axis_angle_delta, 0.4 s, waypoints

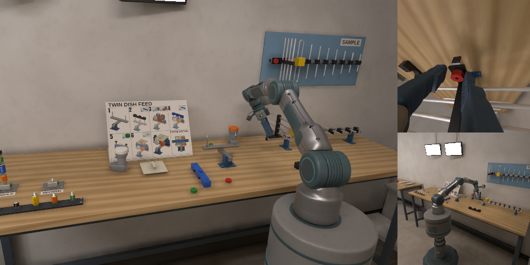R 542 -475 99, -43 -30 -85, 57 -82 1, 36. Base. Camera -313 943 631, 67 -67 -33, -69 -72 5

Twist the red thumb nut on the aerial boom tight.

position: 0.1 -0.3 -0.1; rotation: -0.85 0.10 -0.51 0.1
